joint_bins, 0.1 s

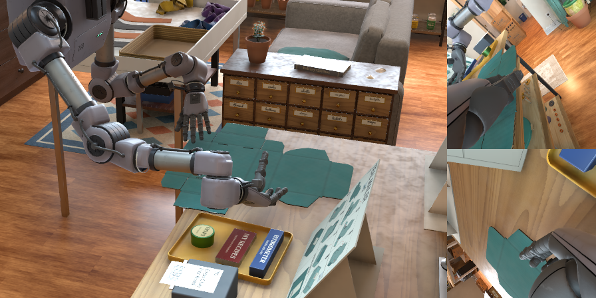R joints 40 18 57 81 -80 83, 674 -213 951, 20 95 26, 37 17 -91, 96, tips 15 -12 123, 26 105 124, 5 106 125, -16 106 122, -40 102 103. L joints -13 6 132 46 -94 -63, 342 160 832, 16 -10 -98, -22 97 -14, 30, tips 56 -104 74, 30 -143 97, 5 -154 102, -20 -144 97, -44 -120 89. Torso joints 440. Base. Camera 934 -1672 1781, -23 86 -46, 96 27 2

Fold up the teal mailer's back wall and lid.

128 128 128 128 128 128 255 128 128 128 128 128 128 128 128 128 128 128 128 128 128 128 128 127 128 127 127 127 79 128 128 128 128 128 128 128 128 128 128 128 128 128 128 128 128 128 128 128
